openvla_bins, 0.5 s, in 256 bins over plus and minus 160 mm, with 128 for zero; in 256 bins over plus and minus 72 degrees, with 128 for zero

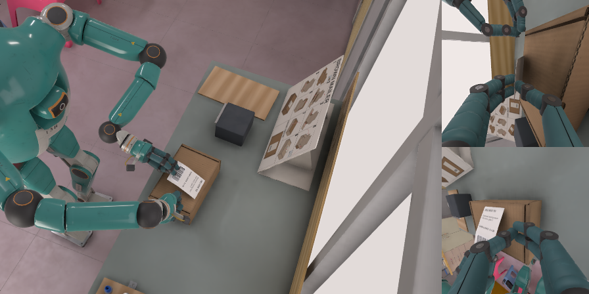R -135 178 1351, 22 2 98, -37 93 7, 0, tips 0 -4 145, 12 4 147, -12 6 146. L -155 74 1400, 85 52 5, -30 41 86, 0, tips 0 6 145, 12 -7 147, -12 -7 146. Base. Camera 1358, 6 -53 -84

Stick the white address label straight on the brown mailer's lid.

128 128 128 128 128 128 0 128 128 128 128 128 128 128 128 128 121 133 142 137 112 139 1 128 128 128 128 128 128 128 128 128 128 128 128
